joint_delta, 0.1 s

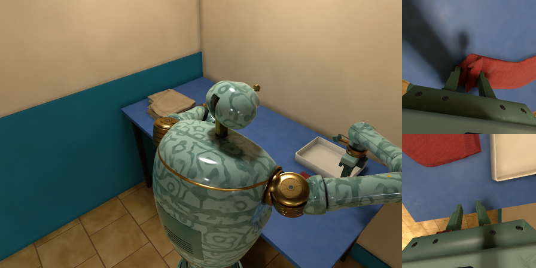R joints 120 59 -117 104 127 -95 -10, 479 -329 979, 0 0 -100, 98 -17 0, 30. L joints 83 18 -111 124 79 -84 -16, 305 7 817, 9 -17 -98, 43 -88 19, 38. Torso joints 305. Base. Camera -451 -370 1778, 61 52 -61, 63 -78 -4

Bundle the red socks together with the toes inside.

R499500500499500500498500 L488508502506467508506497
